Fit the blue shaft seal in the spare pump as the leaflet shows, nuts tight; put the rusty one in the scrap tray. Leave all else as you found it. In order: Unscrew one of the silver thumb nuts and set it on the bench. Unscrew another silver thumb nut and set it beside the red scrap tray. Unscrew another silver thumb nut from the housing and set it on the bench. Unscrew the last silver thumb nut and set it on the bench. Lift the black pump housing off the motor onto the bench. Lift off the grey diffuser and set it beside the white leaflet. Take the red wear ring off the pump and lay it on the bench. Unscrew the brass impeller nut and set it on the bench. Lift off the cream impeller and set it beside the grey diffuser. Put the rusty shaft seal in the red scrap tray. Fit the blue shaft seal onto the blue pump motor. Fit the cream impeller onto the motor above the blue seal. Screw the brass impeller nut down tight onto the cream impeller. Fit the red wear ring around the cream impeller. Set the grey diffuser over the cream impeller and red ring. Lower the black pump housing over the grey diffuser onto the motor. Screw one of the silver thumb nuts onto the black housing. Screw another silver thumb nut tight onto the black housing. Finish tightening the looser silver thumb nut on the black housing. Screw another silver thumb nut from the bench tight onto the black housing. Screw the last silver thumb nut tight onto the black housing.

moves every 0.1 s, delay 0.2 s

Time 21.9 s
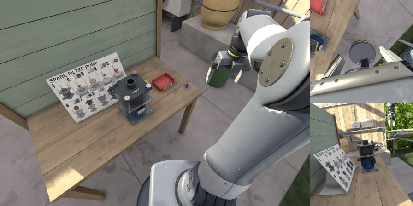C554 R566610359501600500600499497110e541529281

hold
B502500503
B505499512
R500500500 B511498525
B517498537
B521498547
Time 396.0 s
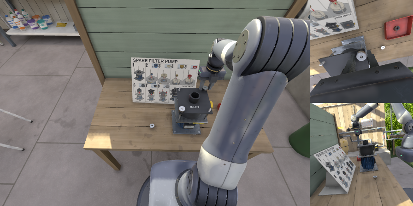C554 R560641376500600499599500516036e545539305

R500499499501441501500
R500499499501441501500
R500499499500441501500
R500499500501441501500
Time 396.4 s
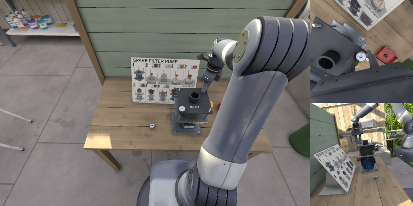C554 R560641376500600499550501587036e545539306

R500500500501442501500
R501500499501441501500
R501500499501445501500
R500499499500457500500
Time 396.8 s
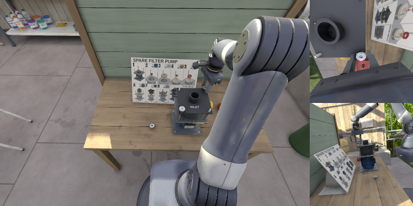C554 R560641376500600499463501593036e545539306

R500499499500473500464
R500499499500495500500
R500500499500517500500
R500500499500537499500
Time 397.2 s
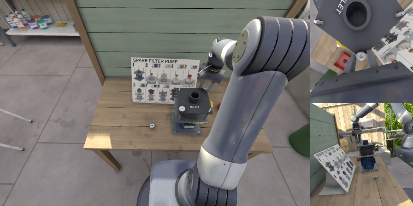C554 R560641376500600499414501551031e545539306

R500500499500552499500
R500500499500557499500
R500500500499559499500
R500500500499558499500
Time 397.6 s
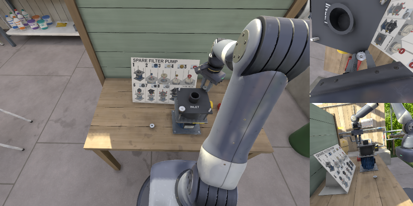C554 R560641376500600499449501586026e545539305

R500500500499559499500
R500499500499559499500
R500500500499559499500
R500500500499558499500
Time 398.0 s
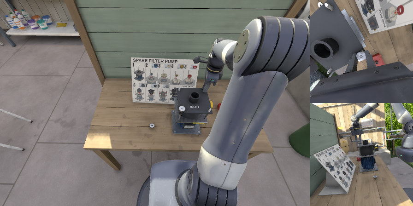C554 R560641376500600499535501594026e545539306

R500500500499559499500
R500499500500559499500
R500499500500559499500
R501500500499559499500
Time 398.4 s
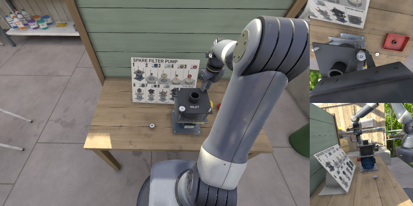C554 R560642376500600499595500532025e545539306

R501500500499559499500
R501500500499560499500
R501500500499559498500
R501500500499558498500
